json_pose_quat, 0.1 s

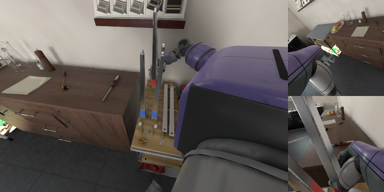R 417 -472 198, -13 65 -75, 98 20 -1, 21, tips 15 27 124, 23 63 125, 6 63 125, -10 43 56. L 435 407 580, 0 0 -100, -100 0 0, 96, tips 15 12 123, 21 -106 124, 4 -106 125, -13 -107 122. Base. Head -50 45. Camera 153 -62 521, 45 -54 -71, -77 -64 0
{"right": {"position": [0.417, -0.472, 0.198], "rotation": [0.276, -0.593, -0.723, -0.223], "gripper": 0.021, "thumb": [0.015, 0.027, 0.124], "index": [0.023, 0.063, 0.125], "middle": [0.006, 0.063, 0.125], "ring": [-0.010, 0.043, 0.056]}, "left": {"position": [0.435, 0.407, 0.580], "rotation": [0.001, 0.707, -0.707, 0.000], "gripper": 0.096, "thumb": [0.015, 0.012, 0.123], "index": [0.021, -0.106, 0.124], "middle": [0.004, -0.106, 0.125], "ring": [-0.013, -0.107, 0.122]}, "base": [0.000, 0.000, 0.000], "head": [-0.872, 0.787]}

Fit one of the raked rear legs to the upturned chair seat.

{"right": {"position": [0.393, -0.494, 0.215], "rotation": [0.255, -0.652, -0.670, -0.248], "gripper": 0.006, "thumb": [0.019, 0.058, 0.112], "index": [0.021, 0.048, 0.120], "middle": [0.005, 0.048, 0.118]}, "left": {"position": [0.435, 0.408, 0.580]}}
